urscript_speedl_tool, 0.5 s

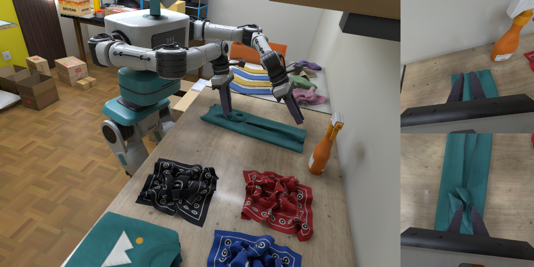R 165 551 950, 27 95 -13, -43 0 -90, 24. L 438 514 860, 58 77 -27, -43 0 -90, 20. Base. Camera 1466, 5 58 81, 100 -9 0

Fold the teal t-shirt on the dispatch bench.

speedl(in_tool([0.013, -0.083, -0.061, 0.00, 0.00, 0.00]), a=5) # right
rq_move(208) # right
speedl(in_tool([0.000, 0.000, 0.000, 0.00, 0.00, 0.00]), a=5) # left
rq_move(216) # left
set_base([0.000, 0.000, 0.000])
